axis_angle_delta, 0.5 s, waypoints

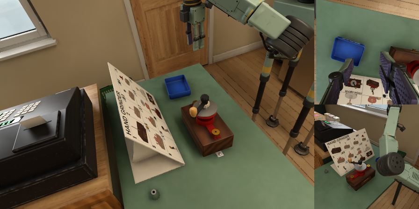R 610 -130 278, 0 0 -100, 0 100 0, 46. Base. Camera 1025 489 672, -22 -69 -69, -87 46 -17

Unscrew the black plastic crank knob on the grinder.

position: 0.0 0.1 0.0; rotation: -0.83 0.55 0.03 0.1
base: 4.6 8.8 0.1
